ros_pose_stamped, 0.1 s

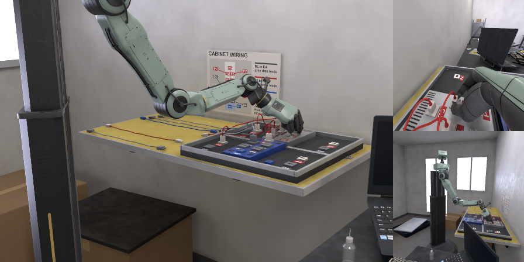R 763 259 72, 45 36 -82, 60 -80 -2, 6, tips 20 39 148, 21 75 151, 8 54 76, -14 52 67. Base. Camera 111 -1481 531, 15 96 -24, 99 -16 -2
pose: {position: {x: 0.7631, y: 0.2594, z: 0.0716}, orientation: {x: -0.906, y: -0.297, z: -0.285, w: 0.103}}
gripper: {position: 0.0064}
thumb: {thumb_x: 0.0199, thumb_y: 0.0389, thumb_z: 0.1480}
index: {index_x: 0.0210, index_y: 0.0750, index_z: 0.1508}
middle: {middle_x: 0.0085, middle_y: 0.0539, middle_z: 0.0756}
ring: {ring_x: -0.0136, ring_y: 0.0521, ring_z: 0.0668}
base: {forward: 0.0000, left: 0.0000, turn_left: 0.000}

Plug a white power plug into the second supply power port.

pose: {position: {x: 0.7632, y: 0.2594, z: 0.0716}, orientation: {x: -0.905, y: -0.297, z: -0.285, w: 0.104}}
gripper: {position: 0.0129}
thumb: {thumb_x: 0.0199, thumb_y: 0.0330, thumb_z: 0.1480}
index: {index_x: 0.0200, index_y: 0.0805, index_z: 0.1503}
middle: {middle_x: 0.0084, middle_y: 0.0537, middle_z: 0.0764}
ring: {ring_x: -0.0136, ring_y: 0.0512, ring_z: 0.0703}
base: {forward: -0.0001, left: 0.0000, turn_left: 0.000}
